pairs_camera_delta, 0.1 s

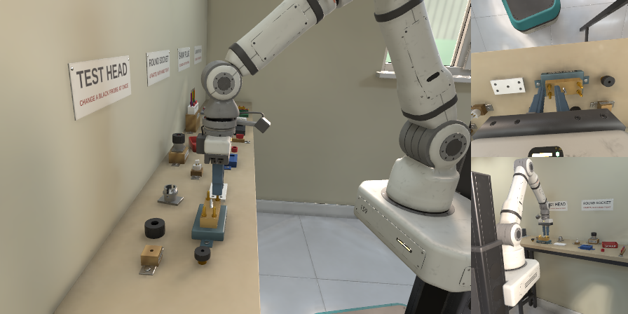R -38 63 687, -4 93 35, -4 35 -94, 20. Base. Camera 378, 5 -94 -35

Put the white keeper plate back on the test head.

position x=+0 y=-23 z=+6 rotation rx=+0.0 ry=+0.0 rz=-0.1 grip=+39 | base forward=+0 left=+0 turn_left=+0.0
